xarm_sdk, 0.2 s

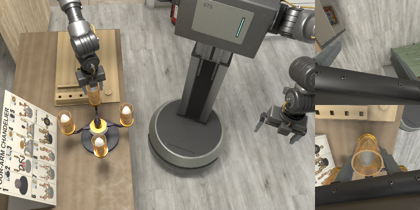R 437 -427 215, 0 0 -100, -67 75 0, 57. L 506 291 445, 0 0 -100, 0 100 0, 110. Base. Camera 1109 33 1369, -52 -13 -85, -34 94 6
right.set_servo_cartesian([437.5, -426.6, 215.1, -179.9, -0.1, -138.2])
right.set_gripper_position(443)
left.set_servo_cartesian([506.1, 291.3, 444.5, -180.0, 0.0, -180.0])
left.set_gripper_position(850)
base.move(0.0, 0.0, 0.0)

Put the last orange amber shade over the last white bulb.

right.set_servo_cartesian([437.4, -426.9, 210.5, -179.9, -0.2, -138.2])
right.set_gripper_position(396)
left.set_servo_cartesian([505.9, 291.0, 444.3, -180.0, -0.1, -180.0])
base.move(0.2, -0.2, 0.0)
